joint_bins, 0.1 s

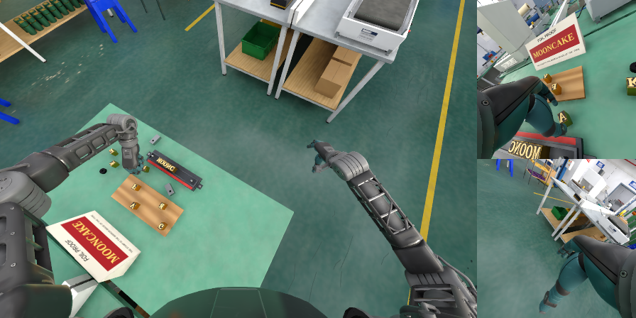R joints -4 50 -13 117 28 -63 33, 479 -329 900, 0 0 -100, 100 0 0, 96, tips 15 -12 123, 21 106 124, 4 106 125, -13 107 122. L joints 72 52 -103 65 -82 97 10, 453 461 858, 0 0 -100, 100 -6 0, 28, tips 15 -17 124, 15 -76 126, 6 -44 74, -10 -40 66. Torso joints 427. Camera 216 0 1565, 36 0 -93, 0 -100 0

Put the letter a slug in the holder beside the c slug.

128 128 128 128 128 128 128 255 128 128 128 128 128 128 128 128 128 128 128 128 127 128 128 127 128 127 128 68 128 125 128 128 130 128 128 128 128 128 128 128 128
